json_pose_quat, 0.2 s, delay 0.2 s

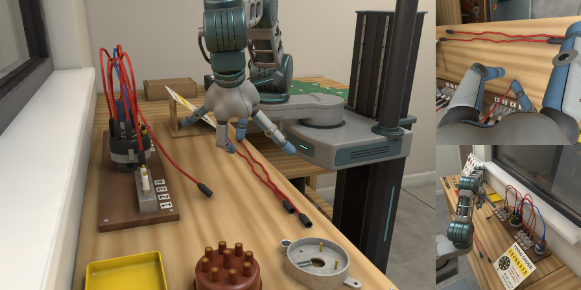R 460 257 999, -21 -33 -92, 71 60 -38, 24, tips 0 -22 157, 124 0 139, 0 21 157, -124 0 138. Base. Camera 755 963 1283, -32 -88 -36, -94 34 -2
{"arm": {"position": [0.460, 0.257, 0.999], "rotation": [0.028, -0.404, -0.893, 0.198], "gripper": 0.024, "thumb": [0.000, -0.022, 0.157], "index": [0.124, 0.000, 0.139], "middle": [0.000, 0.021, 0.157], "ring": [-0.124, 0.000, 0.138]}, "base": [0.000, 0.000, 0.000]}

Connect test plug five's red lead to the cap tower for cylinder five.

{"arm": {"position": [0.505, 0.274, 0.976], "rotation": [0.013, -0.369, -0.906, 0.206], "index": [0.123, 0.000, 0.139], "middle": [0.000, 0.020, 0.157]}}
